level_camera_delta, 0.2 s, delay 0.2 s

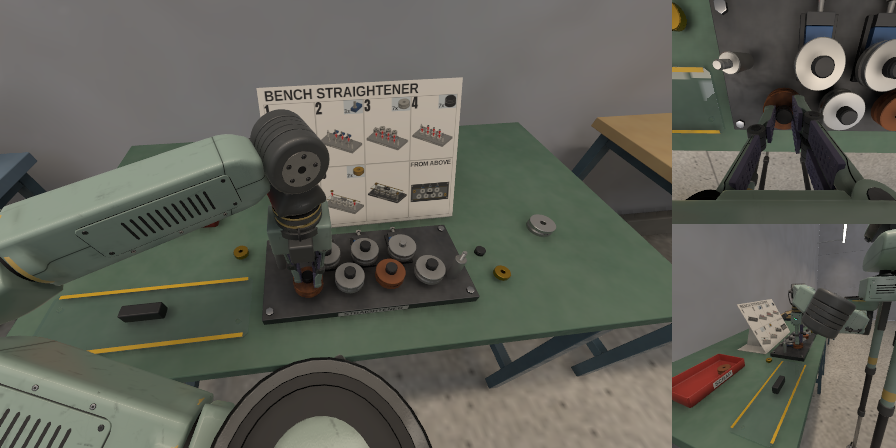R -51 418 256, 0 100 0, 99 0 12, 19. Base. Head -7 49. Camera 495, 0 75 66, 100 0 0

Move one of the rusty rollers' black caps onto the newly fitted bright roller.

R500495500500500500490 B500500500
